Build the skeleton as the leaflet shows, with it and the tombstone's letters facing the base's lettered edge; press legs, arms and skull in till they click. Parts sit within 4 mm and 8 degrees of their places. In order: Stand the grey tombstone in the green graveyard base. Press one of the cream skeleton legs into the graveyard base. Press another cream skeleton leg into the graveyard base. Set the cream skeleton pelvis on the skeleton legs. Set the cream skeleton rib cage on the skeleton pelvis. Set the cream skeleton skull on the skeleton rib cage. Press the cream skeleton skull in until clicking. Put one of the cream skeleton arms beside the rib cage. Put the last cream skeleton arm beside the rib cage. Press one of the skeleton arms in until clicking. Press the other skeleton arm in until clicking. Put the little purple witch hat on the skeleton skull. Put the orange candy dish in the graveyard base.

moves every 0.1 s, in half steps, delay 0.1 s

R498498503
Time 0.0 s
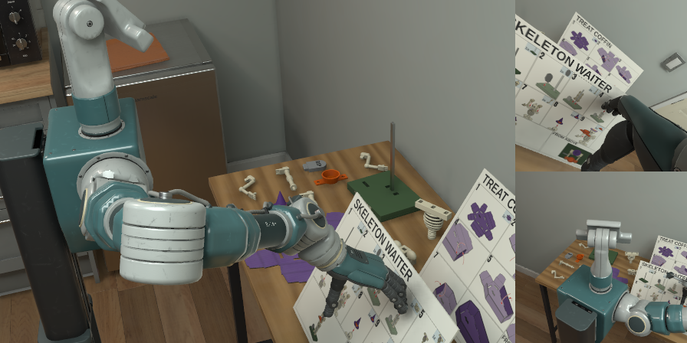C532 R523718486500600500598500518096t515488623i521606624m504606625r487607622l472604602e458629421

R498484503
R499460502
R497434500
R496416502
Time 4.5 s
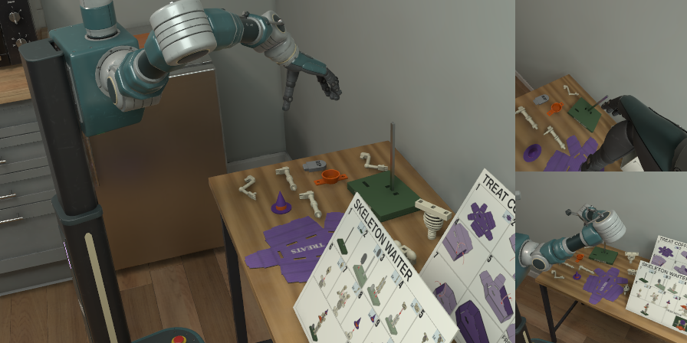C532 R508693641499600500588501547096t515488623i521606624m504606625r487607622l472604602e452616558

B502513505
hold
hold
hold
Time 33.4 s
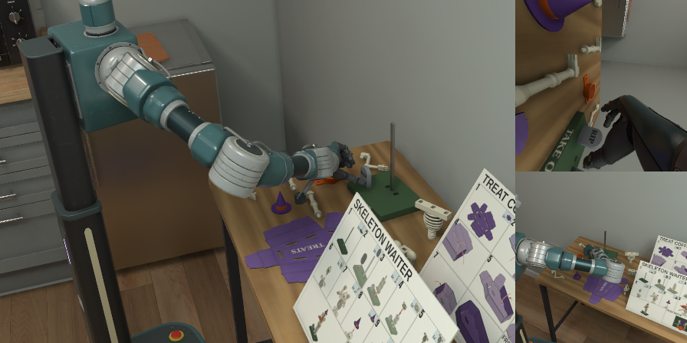C532 R534758659573559533460498592090t515491624i520604625m504588625r487576621l475560606e470689561

Rt500498500r501517498l498530493
Rr501510498l501510495
Ri500501500
R496498501500502502500t500510502i500495501m500495500r500496500l501498501
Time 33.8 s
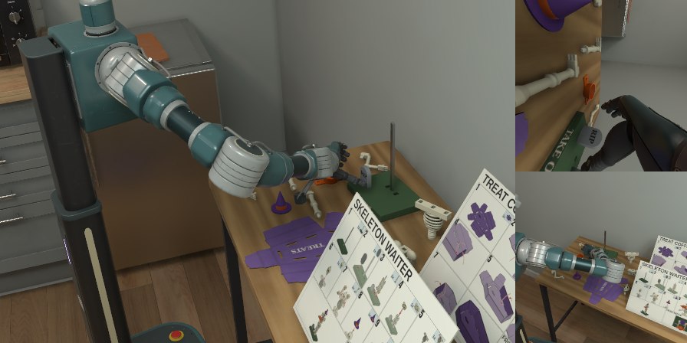C532 R534758659573559533460498592096t515488623i521605624m504606625r488605622l472603603e470689561

R494500499505510505500t500511501i500489501m500490500r500488500l500495503
R492502497508518511500t500512501i500487501m500488500l500491504
R489506495510524515500t500511500i500489500m500488500r500489500l500490504
R492504497510528517500t500512500i500489500m500488500r500489500l500491503
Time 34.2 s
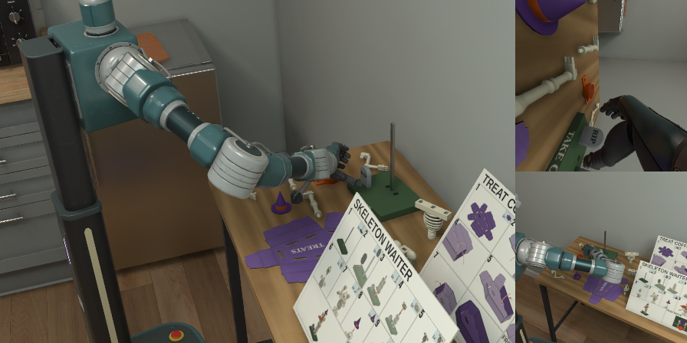C532 R533759658573562529469493595079t515500625i521593626m504595625r488595622l473595607e469689560

R489506495511530519500t500511500i500489500m500488500r500489500l500492502
R491504495513532518500t500511500i500489500m500488500r500489500l500489501
R487506496513532518500t500511500i500489500m500488500r500488500l500487500
R487506496513532518500t500510500i500488500m500488500r500488500l500489500
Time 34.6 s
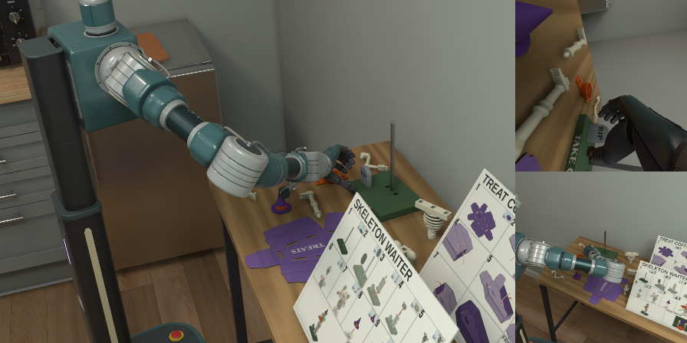C532 R531761657569570519493481598051t515514625i521579626m504580625r488581622l473582610e469689560

R489506495513530518500t500509500i500494500m500495500r500493500l500491500
R491506493513530518500t500503500i500494500m500495500r500494500l500495500
R491506493510530517500t500503500m500496500
R489506493510530517500t500502499i500497499m500498499
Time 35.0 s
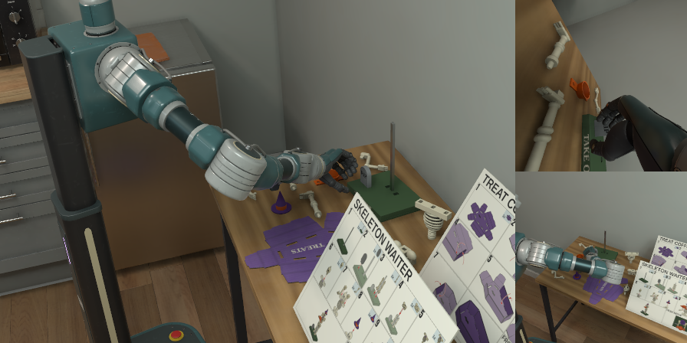C532 R529763655561578510518473595033t515523625i521570626m504571626r488570622l473571609e468690560

R489506493513532518500t500511498i500493499m500497499
R491506493513532518500t500501500i500499500m500499500
R491506493511530519500t500507499i500497500m500498500
R489506495511530519500t500496501i500503501m500500501
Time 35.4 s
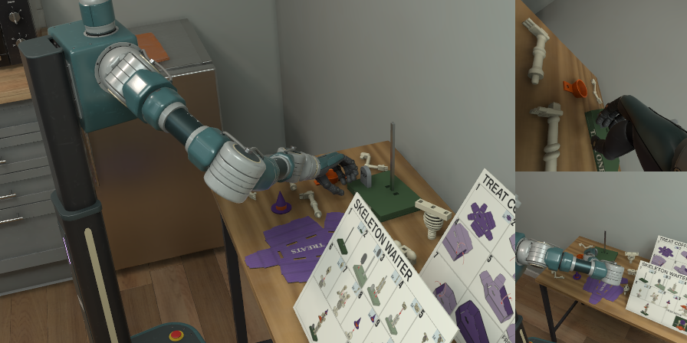C532 R527765653552585504543470585024t515528624i521565625m504568625r488569622l473571609e468692560

R492504497513530518500i500503500
R493504497512530516500i500503500m500501500
R494504499513530518500
R492502503513530518500
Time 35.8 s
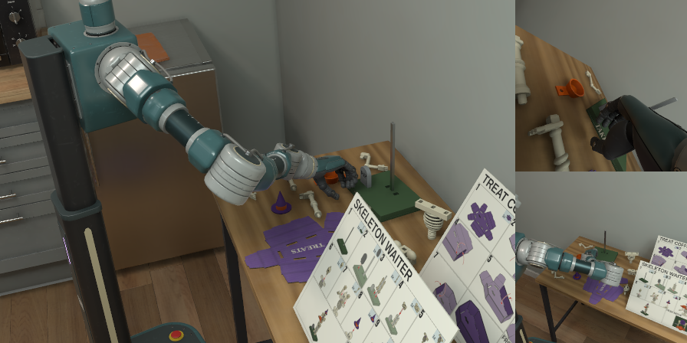C532 R525766652540592502565470570028t515526624i521568625m504568625r488569622l473571609e468694561

R493500507513530518500
R493498509513530518500
R495496511515528520500e510504513
R496494515515528520500
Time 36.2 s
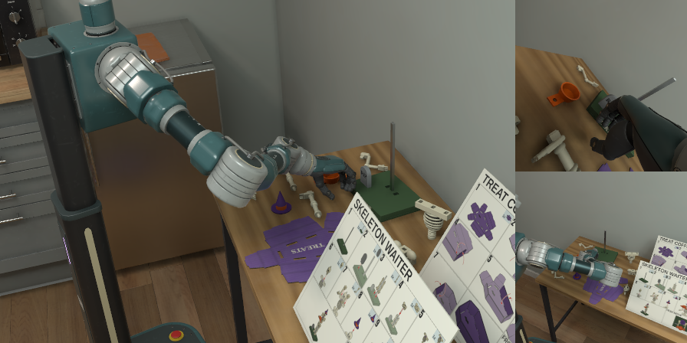C532 R524766653527596504583475550028t515525624i521568625m504568625r488569622l473571609e469696564

R498494514515528520500
R493492507515528520500
R483486492515526522500
R471480470514522524500
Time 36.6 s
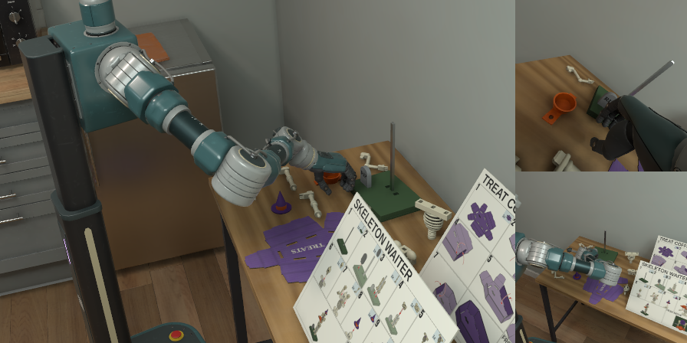C532 R522765655513599511594484530028t515525624i521568625m504568625r488569622l473571609e470697565

R457474441512516527500
R454472430512510525500
R459478437509504519500
R468492456506502513500
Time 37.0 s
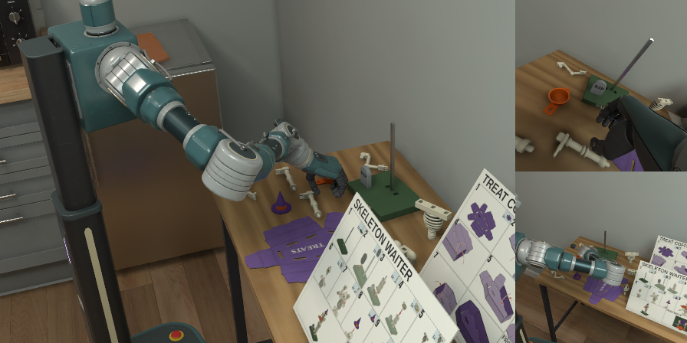C532 R514760643497598519598499518028t515525624i521568625m504568625r488569622l473571609e464683554

R481508478503502508500
R489516493501500504500
R494516501500500502500
R496510503
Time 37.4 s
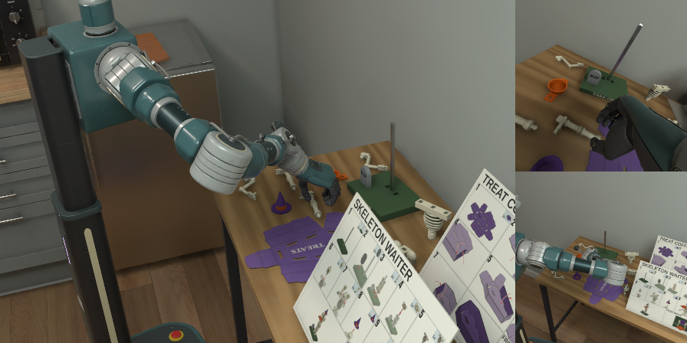C532 R510762639492597521598504518028t515525624i521568625m504568625r488569622l473571609e462681552

R496504503
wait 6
R498500500
hold
hold
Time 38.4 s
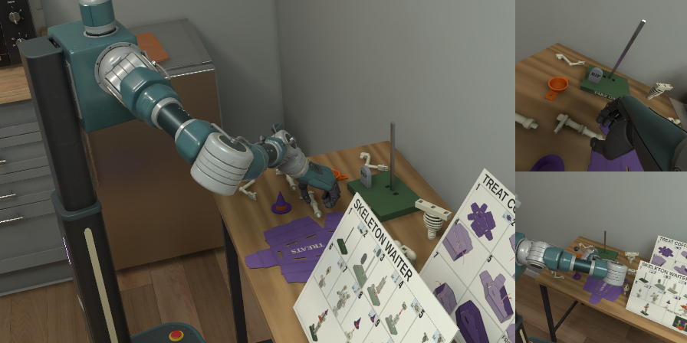C532 R510763639492597521598505518028t515525624i521568625m504568625r488569622l473571609e463682553

hold
R496510503
R495520505498500500500
R495526507
R495526507
